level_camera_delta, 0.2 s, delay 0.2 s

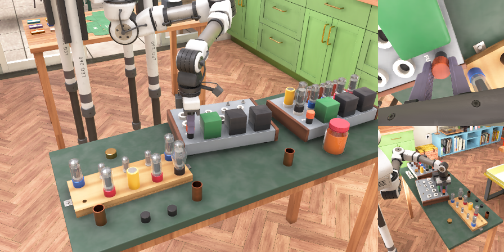R -3 634 978, 0 100 0, 10 0 -100, 25. Base. Camera 729, -1 54 84, 100 1 0

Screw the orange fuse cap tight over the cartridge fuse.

R500500500500546500475 B500500500
